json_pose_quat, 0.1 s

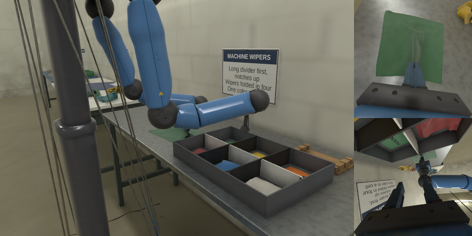R 459 -143 216, 24 88 -42, -97 26 0, 48. L 470 197 49, 5 64 -76, 100 -4 3, 2. Base. Camera -255 -911 512, 49 82 -29, 85 -53 -5
{"right": {"position": [0.459, -0.143, 0.216], "rotation": [0.428, -0.512, 0.669, 0.327], "gripper": 0.048}, "left": {"position": [0.470, 0.197, 0.049], "rotation": [0.229, -0.675, -0.652, -0.257], "gripper": 0.002}, "base": [0.000, 0.000, 0.000]}

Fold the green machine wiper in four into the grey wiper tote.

{"right": {"position": [0.459, -0.138, 0.216]}, "left": {"position": [0.473, 0.196, 0.081], "rotation": [0.204, -0.684, -0.649, -0.262], "gripper": 0.000}}
